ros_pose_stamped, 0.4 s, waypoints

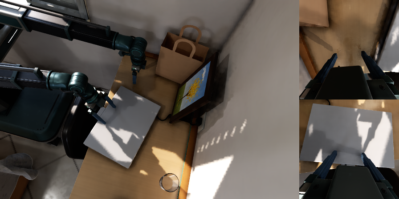R 728 -87 60, 45 -9 -89, -21 -98 0, 80. L 794 171 33, 0 0 -100, 0 -100 0, 80. Camera 918 -363 993, -2 40 -92, 96 25 9
right_pose: {position: {x: 0.7276, y: -0.0874, z: 0.0600}, orientation: {x: 0.966, y: -0.102, z: 0.235, w: 0.024}}
right_gripper: {position: 0.0800}
left_pose: {position: {x: 0.7938, y: 0.1709, z: 0.0332}, orientation: {x: -1.000, y: 0.000, z: 0.001, w: 0.000}}
left_gripper: {position: 0.0800}

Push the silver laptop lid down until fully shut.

right_pose: {position: {x: 0.7296, y: -0.0869, z: 0.0520}, orientation: {x: 0.976, y: -0.103, z: 0.191, w: 0.021}}
left_pose: {position: {x: 0.7933, y: 0.1705, z: 0.0330}, orientation: {x: -1.000, y: 0.000, z: 0.000, w: 0.000}}
